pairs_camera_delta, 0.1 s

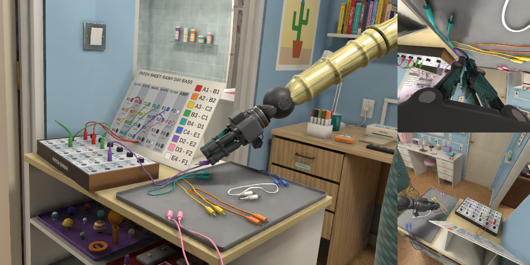R 33 56 1078, -80 59 -7, 26 24 -93, 6. Base. Camera 1217, 8 -97 -23

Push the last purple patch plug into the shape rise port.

position x=-9 y=-43 z=-8 rotation rx=+3.2 ry=-4.5 rz=-8.3 grip=-5
